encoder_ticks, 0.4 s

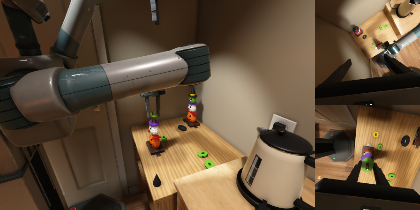R joints 99 16 -98 110 -84 82 8, 504 8 228, 0 0 -100, 100 -8 0, 44. L joints 152 -16 147 48 33 108 139, 612 180 713, 6 -3 -100, -48 -88 0, 128. Torso joints 713. Base. Camera 253 -659 577, 36 85 -38, 92 -40 -3
3177,2231,935,3304,1096,2982,2136,44,3775,1864,3716,2596,2423,3282,3634,128,713,0,0,2048

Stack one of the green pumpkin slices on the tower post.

3143,2228,912,3305,1053,2962,2143,38,3775,1864,3716,2597,2423,3282,3634,128,713,0,0,2048
